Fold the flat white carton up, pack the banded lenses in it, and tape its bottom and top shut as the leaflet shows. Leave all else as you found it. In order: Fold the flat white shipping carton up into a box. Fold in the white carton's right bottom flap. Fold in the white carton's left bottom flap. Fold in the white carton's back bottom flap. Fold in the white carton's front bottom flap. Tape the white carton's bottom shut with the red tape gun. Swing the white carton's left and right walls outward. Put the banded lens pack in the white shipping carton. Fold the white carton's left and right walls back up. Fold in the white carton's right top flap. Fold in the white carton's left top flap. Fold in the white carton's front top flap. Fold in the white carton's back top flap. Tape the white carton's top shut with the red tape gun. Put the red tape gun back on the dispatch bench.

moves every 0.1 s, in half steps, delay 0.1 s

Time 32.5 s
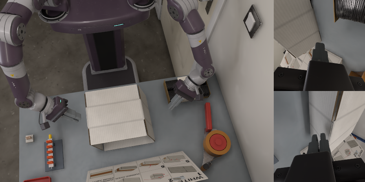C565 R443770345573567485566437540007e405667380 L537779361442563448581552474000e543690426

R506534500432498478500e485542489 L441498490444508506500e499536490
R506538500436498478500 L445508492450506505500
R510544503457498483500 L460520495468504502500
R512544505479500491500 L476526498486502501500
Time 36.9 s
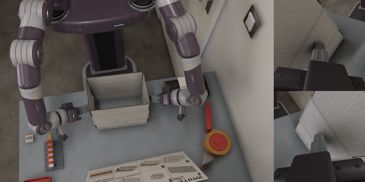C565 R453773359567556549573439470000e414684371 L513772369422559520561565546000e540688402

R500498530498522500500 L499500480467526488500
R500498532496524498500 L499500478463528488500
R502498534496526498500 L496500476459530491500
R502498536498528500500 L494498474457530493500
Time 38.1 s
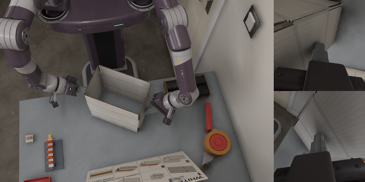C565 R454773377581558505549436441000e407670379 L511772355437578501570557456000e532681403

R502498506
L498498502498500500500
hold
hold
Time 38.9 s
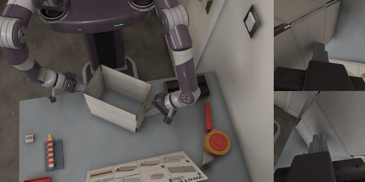C565 R452771380582557500544437436014e404669380 L513771352436577497567554449000e533681403

R485464481535540484500 L493420482503504508500
R484460477539542481505 L491418485503504508500
R484460475539544481500 L491432489503504508500
R484460477539544481505 L493450492502504506500
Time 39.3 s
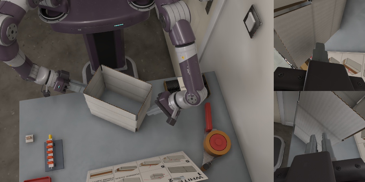C565 R448764376586549490518451415015e397667382 L513756348433574501563558449000e533676403

R484460475539544481500 L496474496
R484460475539544481504
R482462477537542482500 L500498502
R485464479535540484500
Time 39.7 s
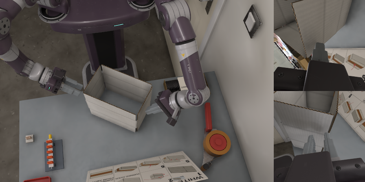C565 R444756370587543474483478404024e393662385 L512750347431572503561560448000e533674402

R495472480525530486500
R507482486515520491500
R507492491508508495500
hold
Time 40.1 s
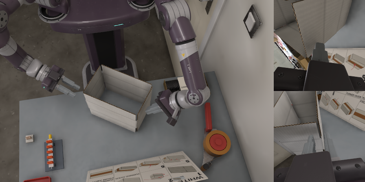C565 R443751366583541463460499408024e394658387 L512750347431572503561560448000e533674402

R500498502500500500500
hold
hold
hold
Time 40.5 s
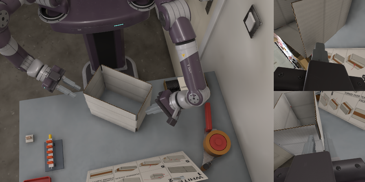C565 R443750366583541463459500409024e394658387 L512750347431572503561560448000e533674402

hold
R514500493 L489498489500498500500
R527498486500498500500 L478498477
R533498484 L473498486500498498500
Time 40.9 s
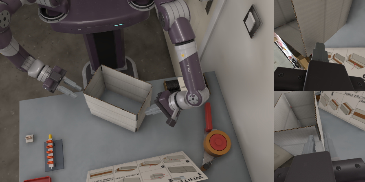C565 R445750364583541463459500409024e395658387 L510750345431572502561560449000e532674402

R533496486 L472496502498498496500
R533498488 L471496514498498496500
R533502490 L467500518498498494500
R531508490 L463508518498498494500
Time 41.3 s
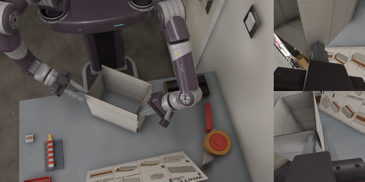C565 R452750361584541463460500408024e403657385 L505750345433574501563558449000e529672402

R527510490500500500503 L463514518498498494500
R525512490500500500503 L465520516498498494500
R524514492 L469522516498498494500
R522518493 L475524516498498496500
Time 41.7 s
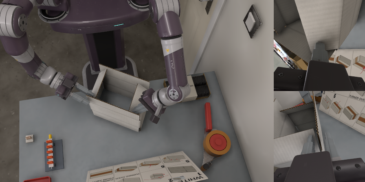C565 R457753359584541464460501408027e408659383 L498753348437577498567553449000e524668404

R520520493 L481524515498498496500
R516520493 L487524517500498498500
R514518497 L491522519500498498500
R508514497 L495518516
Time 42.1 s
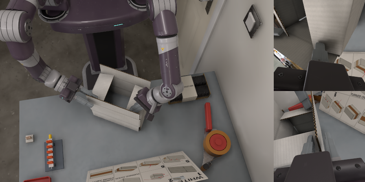C565 R460756357584541464460501408027e411663381 L496757350439579495570550449000e522667406

R504512500498502500480 L497512512
L497508508500500500500
hold
hold
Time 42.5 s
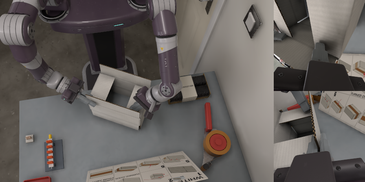C565 R461758357584540463460500408008e412666380 L495759352440580494570549449000e521667407

L498502506
R498500502494500504500 L501502512
R498500504484500507500 L503502520
R500500504477502512500 L508500526
R500500504471504514500 L510500527
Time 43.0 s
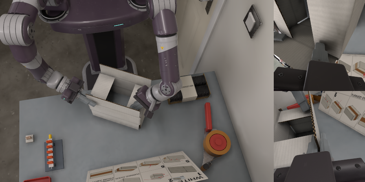C565 R461758357584540462461495408009e413666380 L496759353440580494570549449000e521667407

R500500504467504516500 L510500525
R500500502465504518500e518508497 L511498519e505504512
R500502502463504518500 L527490510e513502509
R500502502463504518500 L546480503502500500500
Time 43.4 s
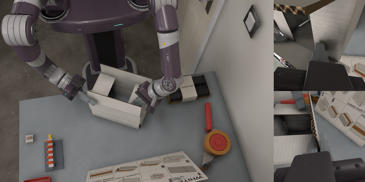C565 R461758358580538454462472412009e415667380 L497758357440580494570549449000e522665410

R500502502463504520500 L570466497504496502500
R500500502463504518500 L582458497508488503500
R500502504465502516500 L562466500518472507500
R500502504465502516500 L532480506527456510500
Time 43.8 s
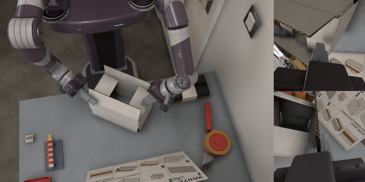C565 R462758359575534444466447422011e418670380 L510752357439579494572552453000e529664412

R500504504471502514500 L513492509531448514500
R500504502477502510500 L509494511533446514500
L509494509533446514500
L511494509533448514500
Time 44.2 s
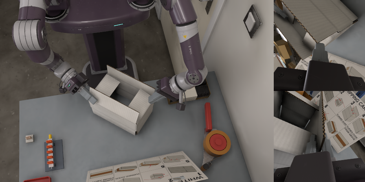C565 R462758360573531439471434431015e420673380 L515750358435575489576564492000e533662413

L511496509531448514500
L511494509531448514500
R500504498490504503500 L511494509533446514500
L511496509533448514500
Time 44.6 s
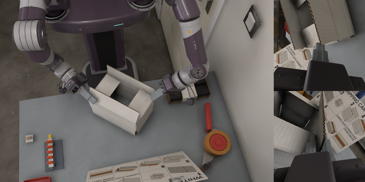C565 R462758360573531439472433432015e420673380 L517749360434572480564568535000e535659416

L511494511531448514500
L511494511531448514500
L511496509531448514500
L513496509531448514500
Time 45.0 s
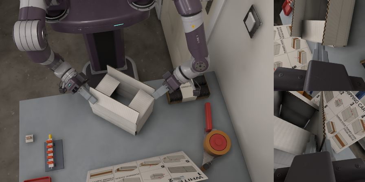C565 R462758360573531439472432432015e420673380 L519748362435571472536561571000e535656419

L513496509531448514500
L513496509531448514500
L513496511533448514500
L513496511533448514500
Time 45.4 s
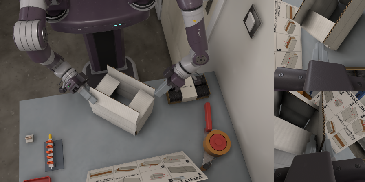C565 R462758360573530439472432432015e420673380 L522748363440572464499544590000e536653422

L511498511531448514500
R500504498492502503500 L511498511531448514500
L513496511533448514500
L507498518531450512500
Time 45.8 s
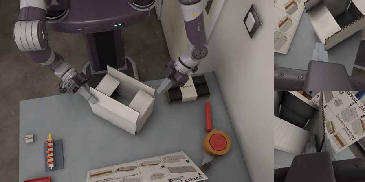C565 R462758360573530439472432433015e420673380 L525747366447575460460520590000e535648425

L483500541525460510500
L454504565516474507500
Re506512496 L431504571508488503500e457480543
L416504562
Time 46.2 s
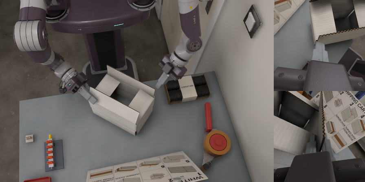C565 R462758360573530438472432433014e420673380 L522747374454579459435501576000e531643429

L416502538
L429500513
L451498487
L472494468
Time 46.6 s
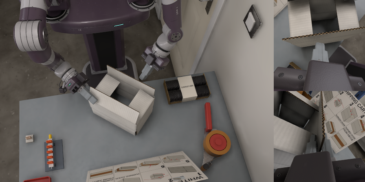C565 R462758360573530438472431433014e421674380 L506748382454579459433500575000e522641435

L483498455
L487502449
R506504504 L488512445
L488518445
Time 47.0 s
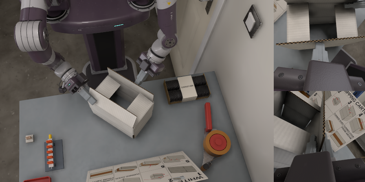C565 R461758359570530436469431434015e421674380 L503748374455580460433500575000e520642431

L493524450
L495524458
L496520468
hold
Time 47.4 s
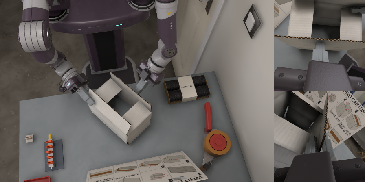C565 R460758357566530431465431437017e424674380 L502751367454579460434499575000e521646424

hold
hold
L491496509
L494488528
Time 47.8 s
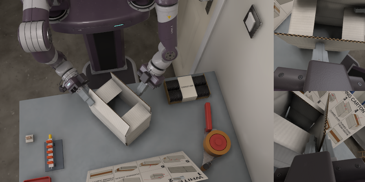C565 R460758357566530431465431437017e423674380 L503752365454580460434499575000e521647423

L495482540
L497478546
L501480550
R504506506498496506500 L505484552
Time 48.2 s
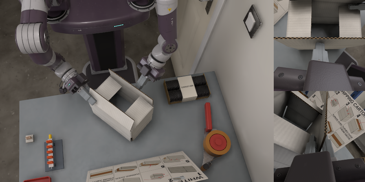C565 R461758359572527436469430436016e421675379 L503750373455580460433500575000e520643429

R502504506495498508500 L507492550
R502502506491498509500 L507496544
R503500508485498511500 L504498528
R503500510481498513500
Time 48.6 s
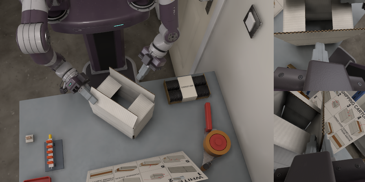C565 R462758359572527436470428437014e422676379 L505748383454579459434500575000e521640436

R501502510481498513500
R501504508483498511500
hold
hold
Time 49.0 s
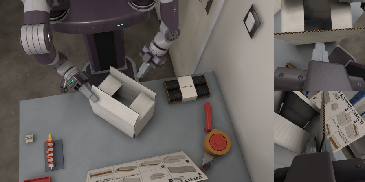C565 R463757361571524434473422443015e424678379 L505748384454579460434500575000e521640436

hold
hold
hold
hold
L504488500506498496500
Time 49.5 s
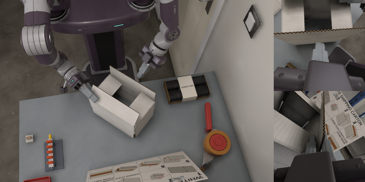C565 R463758361571524433475420445014e424678379 L505748384454579460434500575000e521640436

L506474496513494491500
L507458491519490489500
L507452484525488484500
L501462460527488482500
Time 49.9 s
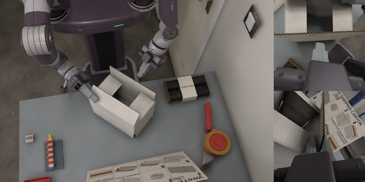C565 R463758361571524433475420445014e424678379 L506743383459584465431497572000e519634437

L493476432527488482500
R498502502 L486490411525488484500
L484502407523490486500
L485530421517492489500
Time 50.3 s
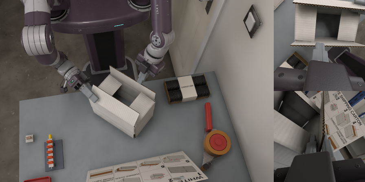C565 R463758361570524433475420445014e424678379 L505737371473594479425493565000e515631428

L488558443510494493500
L492572466504496498500
L495574484
L498560494
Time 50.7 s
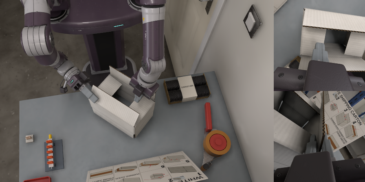C565 R463758360570523433475420445014e424678379 L502748357479597488422491562000e512641412

L500544500
L500532502
L500528504
L505520512
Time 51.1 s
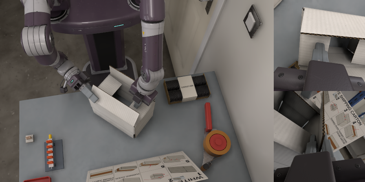C565 R463758361570524433475420445014e424678379 L502758356479597488422491561000e512648407

L509512519
L512510525
L514510527
L511510521
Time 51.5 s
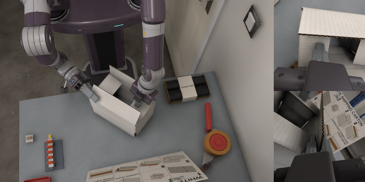C565 R463758361572523434475421445013e424679379 L503760358479597486422491561000e513648407

hold
hold
hold
R492500499496504506515
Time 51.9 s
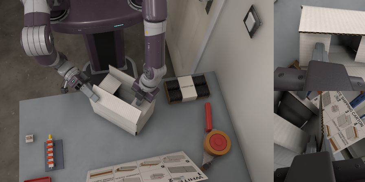C565 R464758361572523435475421444013e424679379 L504760359478597486421491561000e514647408

R492500499496504506506
hold
hold
R494504500498504504497
